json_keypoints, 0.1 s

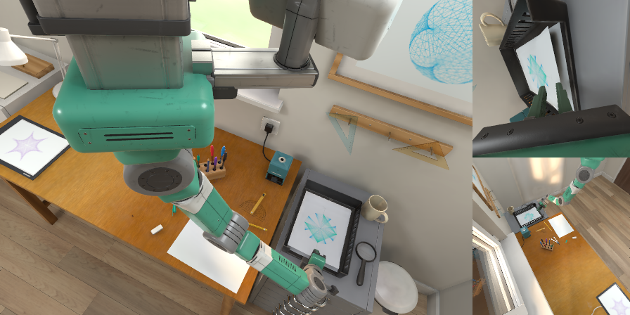R 496 -13 771, 45 65 -62, -33 -52 -79, 20. Base. Camera 65 -325 1826, 14 60 -79, 99 -12 8
{"arm": {"points": [441.6, -90.9, 845.1, 502.2, -3.0, 786.8, 489.2, -23.7, 755.6]}, "base": [0.0, 0.0, 0.000]}

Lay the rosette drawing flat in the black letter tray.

{"arm": {"points": [428.5, -110.8, 877.6, 492.1, -18.3, 826.4, 473.2, -48.2, 781.1]}}
